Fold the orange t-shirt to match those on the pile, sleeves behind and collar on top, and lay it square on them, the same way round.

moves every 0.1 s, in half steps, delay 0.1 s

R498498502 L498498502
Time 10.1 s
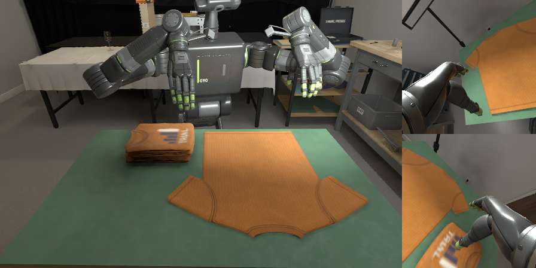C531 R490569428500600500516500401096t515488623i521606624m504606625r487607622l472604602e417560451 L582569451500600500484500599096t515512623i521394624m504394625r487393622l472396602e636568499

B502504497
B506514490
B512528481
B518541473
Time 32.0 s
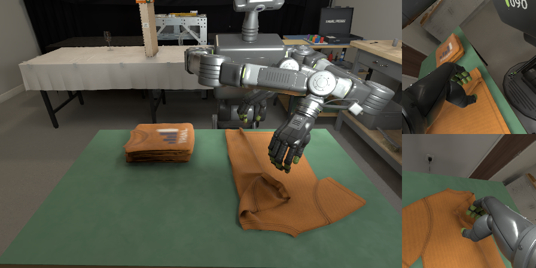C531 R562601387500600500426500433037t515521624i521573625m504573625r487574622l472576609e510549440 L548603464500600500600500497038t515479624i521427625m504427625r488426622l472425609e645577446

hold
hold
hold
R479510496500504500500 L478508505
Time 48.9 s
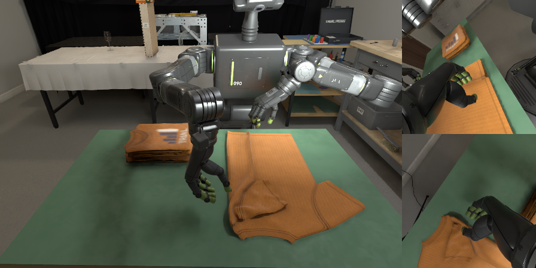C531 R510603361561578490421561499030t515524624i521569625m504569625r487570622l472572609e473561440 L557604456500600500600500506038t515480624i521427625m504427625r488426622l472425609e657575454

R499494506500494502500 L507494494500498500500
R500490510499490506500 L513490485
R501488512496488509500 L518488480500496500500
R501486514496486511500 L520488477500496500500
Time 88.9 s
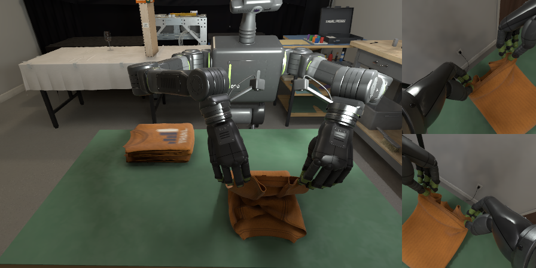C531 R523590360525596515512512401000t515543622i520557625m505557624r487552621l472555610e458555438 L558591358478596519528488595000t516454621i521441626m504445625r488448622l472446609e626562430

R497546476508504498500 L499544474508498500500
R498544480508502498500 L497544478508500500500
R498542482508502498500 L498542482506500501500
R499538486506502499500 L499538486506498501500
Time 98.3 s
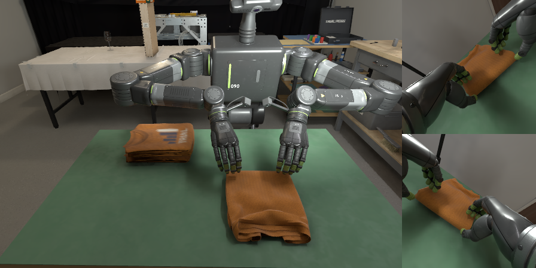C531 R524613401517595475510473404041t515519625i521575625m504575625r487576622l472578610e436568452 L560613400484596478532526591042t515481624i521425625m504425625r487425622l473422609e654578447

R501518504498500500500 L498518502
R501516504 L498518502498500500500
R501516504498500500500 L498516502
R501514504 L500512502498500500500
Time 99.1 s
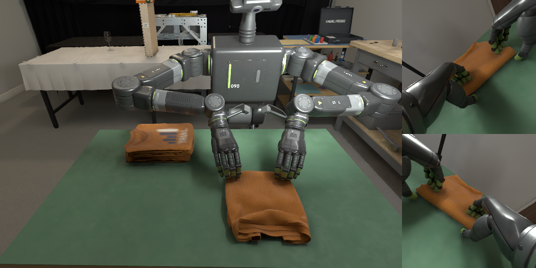C531 R525619402516595473510471405041t515519624i521575625m504575625r487576622l472578610e436572452 L560619400484596476532528591041t515481624i521425625m504425625r487425622l473422609e654582448

Rt500498500 Lt501502500
hold
R500504498t500501500i500499500r500496500l500496500 Lt501500500r500503499l500504500
R499504496t501507499i500496500m500498500r500494500l500494500 L498504498t501493500i500503500m500502500r500505500l500506500
R499504496t501515497i500493499m500496499 L497504496t501486498i499507499m500504499r500505500
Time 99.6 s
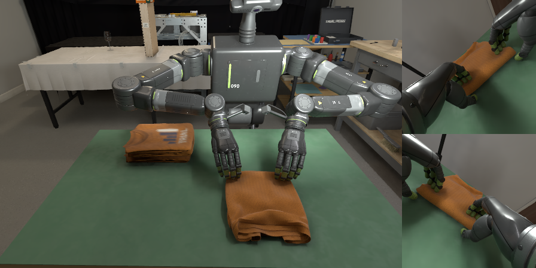C531 R525619402516595473510471405041t515519624i521575625m504575625r487574622l472576610e436572452 L560619400484596476532528591041t515481624i521425625m504425625r487426622l473424609e654582448

R499502494t502524494i500489497m500494498 L497504495t502477495i499512498m500506498
R501498494i500490498m500493499r500497500l500497500 L497500495t501480495i499511498m500507499r500503500l500503500
Rt502518494i500489498m500492499r500497500l500497500 L497496496t502481493i500512497m500508498r500504500l500504500
R502496498t501512496i499491498m500493499r500496500l500496500 L500496498t501487496i500510498m500508499r500505500l500505500
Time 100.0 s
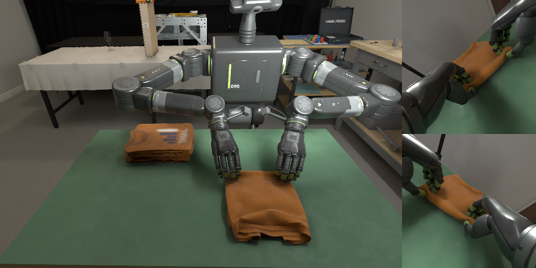C531 R525620400516595473510471405010t517541619i521564623m504569624r487569622l472571610e437573452 L559620398484596476532528591011t517460620i520435624m504432624r487431622l472429609e653582448

R499498496t500510497i499491498m500494499r500496500l501495500 L499498496t501490497i500510498m500507499r500505500l500505500
R499498496t500509497i499491498m500494499r500496500 L497498496t500491497i500510498r500504500l500504500
R499498496t500510496i500490497m500494499r500496500l500496500 L497498496t500489496i500511497m501507499r500504500l500504500
R501498496t500511496i500489497m500494499r500496500l500497500 L499500496t500488495i500511496r500504500l500504500
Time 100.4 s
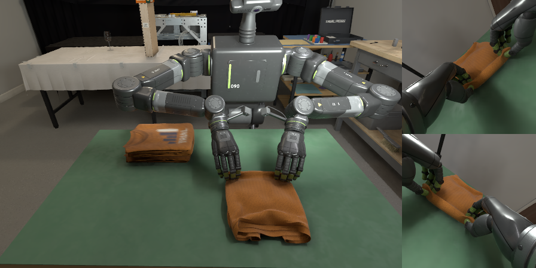C531 R525620399516595473510471405004t517544619i520562624m504564624r487564622l473565610e437573451 L559620397484596476532528590004t517456620i521438624m504436624r487437622l472435609e653582448

R501500496t501512495m500494498l500497500 L499500496i500512496m501507498
Ri500488496m500494498r500497500l500497500 L499500496t500487495m500507498r500503500l500503500
R500500498t500513494m500493498
Rt500513495i500488496 Li499512496
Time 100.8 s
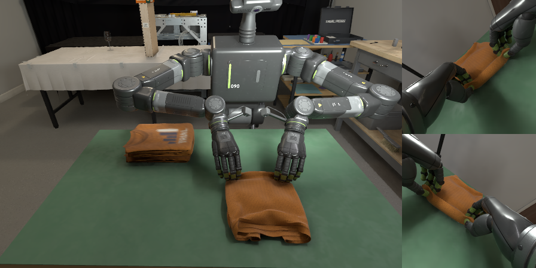C531 R525620399516595473510471405002t518544620i521561624m504562624r487560622l472562610e437573451 L559620397484596476532528590003t518456620i522438624m504438625r487440622l472439609e652582447

Rt500512495r500498500l500499500 Lm500507498r500502500l500502500
Rt500514494i499487496l500498500 Lt500486494i499513496m500508497
Rm501493498 Lt500485493i499514496r500502499
Rr500499500 Lr500502499
Rt500515493i500486495r500498500 Lt500484493i499514495m501508497l500501500
Rm500493497l500499500 Li499514495r500502500
L500500502m501508497
Rt500516493 Li499515495
Lm500509497l501501500
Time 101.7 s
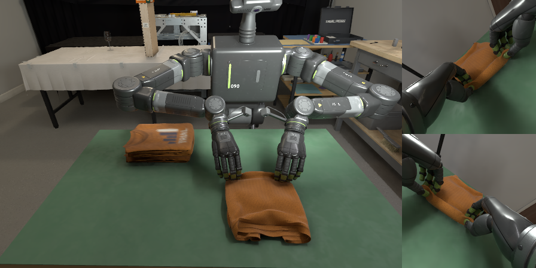C531 R525620398516595473510471405001t518544621i522561625m504561625r487557622l472558610e437573451 L559620397484596476532528590002t518457621i520439625m504439625r487444622l472442609e652582447

hold
Ri499486495m500492497 Lt501482492r500502500
Rl500499500 Li500515494l500501500
Rt500516492r501499500 Lm501509496
Rt500517492i499485495 Li500516494
Lr501502499
Rr500499499
Rm501492497r500498499
Rt500518492l500499500
hold
Ri498485494r500499500
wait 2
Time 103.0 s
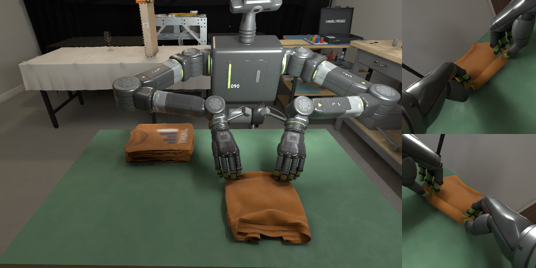C531 R525620398516595473510471405001t518544621i521560625m504560625r488555622l472556610e437573451 L559620397484596476532528590002t518457621i521439625m504440626r488445622l473444609e652582447

hold
Ri500484494m500492497
hold
R500496502 L500498500
R498488500r500499500 L500490500
R498480498 L500482500
R500472498502500500500 L502474500502500500500
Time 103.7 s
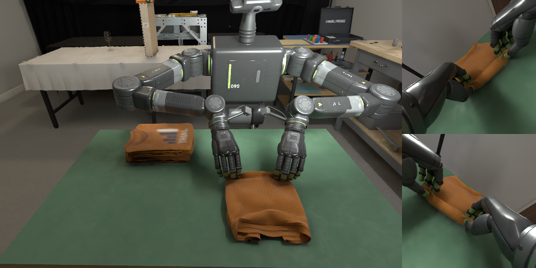C531 R525619398516595473510471405001t518544621i522560625m504560625r488555622l472556610e437572451 L559619396484596476532528591002t518457621i521439625m504440626r488445622l473444609e652582447

R500468500t500519491m501492497 L502468498e498476492
R500464498l501499500 L502462498502500500500e498472492
R497462496502500500500 L502462498e499476494
R499462496r500499500 L502462498502500500500e499478494
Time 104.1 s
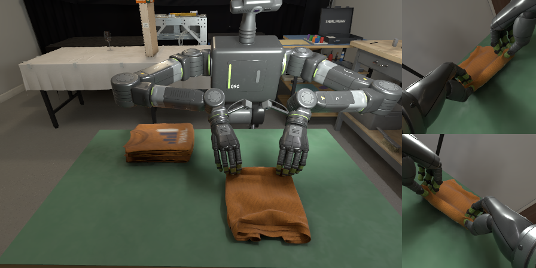C531 R524612397516595474510472404001t518544622i522560625m504560625r488554622l472556610e437569451 L559612396484596477532527591002t518457621i521439625m504440626r488445622l473444609e652578446

R500462498502500500500m500491496e500472498 L502464498l500501500
R500464498i498484494 L500466498502500500500
R498468498502500500500 L500468498
R498476500 L502474500502500500500
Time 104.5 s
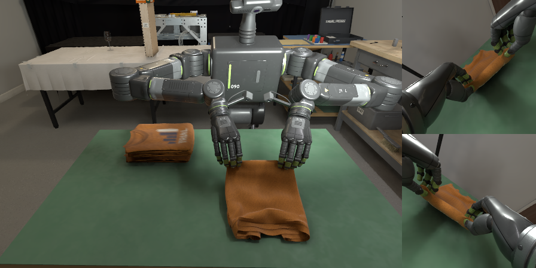C531 R524605397517595475510474404000t518544622i521560625m504559625r488553622l473555610e436563451 L559606395484596479532525591002t518457621i521439625m504440626r488445622l472444609e652573445

R500482500i500483494 L502480500
R500488500
hold
Rt501520491l500499500 Lt500481491
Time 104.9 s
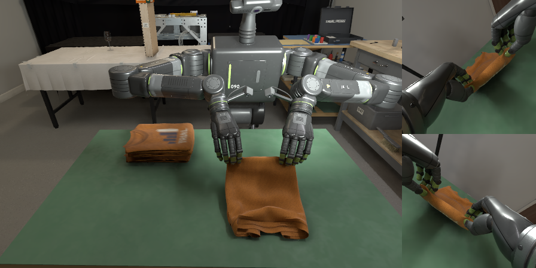C531 R524602396517596476510474404000t518544622i522560626m504559625r488553622l473555610e436561451 L559603394485597479532525591002t518457621i521439625m504440626r488445622l472445609e652571444

Rr500499500
hold
Rt500520490
hold
Ri498483493m501491496
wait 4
R500492500 L500490500
R500484498 L500482500
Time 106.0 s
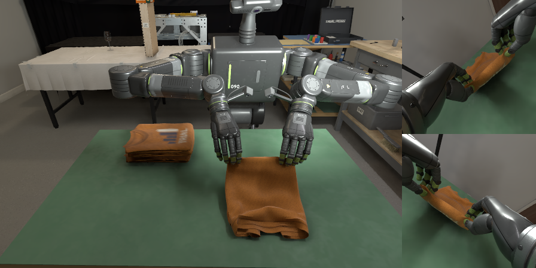C531 R524602396517596476510474404000t518544622i520560626m504559625r488552622l473554610e436561451 L559603394485597479532525591002t518456621i521439625m504440626r488445622l472445609e652571444

R500478498 L500478498
R500476498502500500500 L500476498502500500500
R500474498 L502474498
R500472498 L502472500
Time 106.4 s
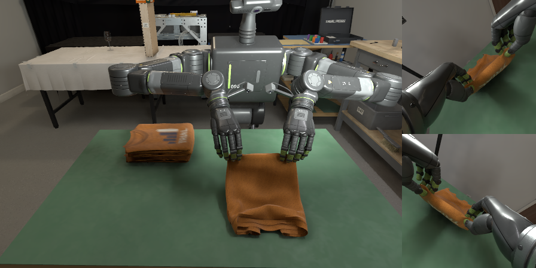C531 R524598395517596477509475404000t518544622i520560626m504559625r488552622l473554610e436559451 L559599394485597480532524592002t518456621i521439625m504440626r488445622l472445609e652570444

R500472500502500502500 L502470500502500502500
R500468500 L500470500
R500466498 L500468498502500500500
R500466498502500500500 L500466500
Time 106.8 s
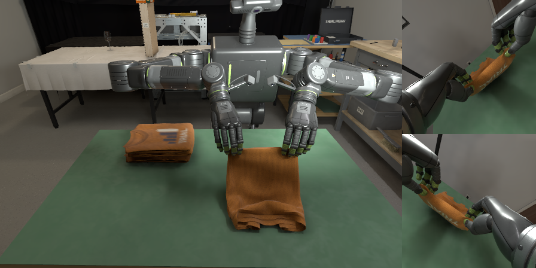C531 R524593395516596478510476403000t518544622i520560626m504559625r488552622l473554610e437556451 L559593393484597482532523592002t518456621i521439625m504440626r488445622l472445609e651567443

R498464500 L500462500502500500500e495474497
R498462500502500500500 L500462500m500509496
R500460500502502500500 L500460500502500500500
R500462500 L500462502
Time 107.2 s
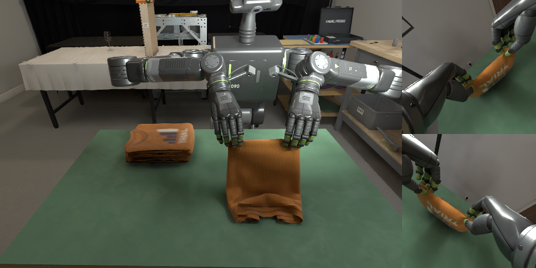C531 R524586394517596479510478403000t518544622i520560626m504559625r488552622l473554610e437552451 L559586393485597483532522592002t518456621i521439625m504440626r488445622l472445609e650562443

R500458500502500500500 L500458502502500502500
R500458502 L500458502
R501458504502500500500 L501456504502500500500
R501456506502500500500 L501456506502500500500
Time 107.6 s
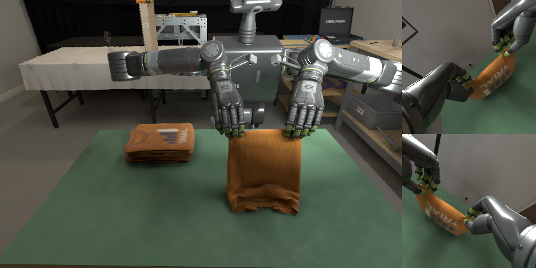C531 R524578394517597481509479403000t518544622i520560626m504559625r488552622l473554610e438549451 L559578393484597484532520592002t518456621i521439625m503440625r488445622l472445609e649558442

R500454508502500500500 L502456510502500500500
R502454512502502500500 L502456512502502502500
R503456514502502498500 L502454512
R503456514 L503456514502500502500e498474502
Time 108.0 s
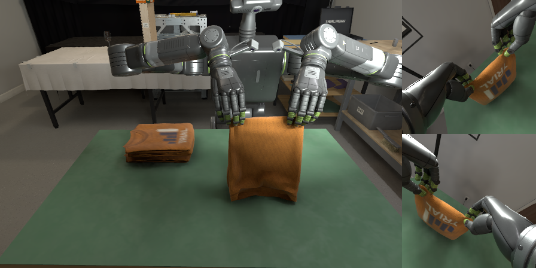C531 R524569396517597482508481402000t518544622i520560626m504559625r488552622l473554610e439544451 L560569394484598486533519593002t518457621i521439625m503440625r488445622l472445609e648554442

R501458516502500500500 L503456516502500500500e501472504
R502458518502500500500e503472505 L504460518502502500500
R502462518504500499500 L504460520502502500500
R504462518 L504462520
